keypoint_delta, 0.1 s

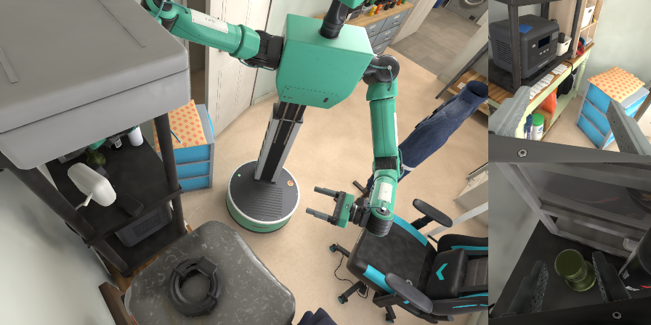R -377 636 489, -66 73 17, 33 8 94, 50. L 344 773 413, -86 26 43, 45 1 89, 85. Camera 2021, 11 81 58, 99 -13 0

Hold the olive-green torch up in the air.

R481514494507509522522504517
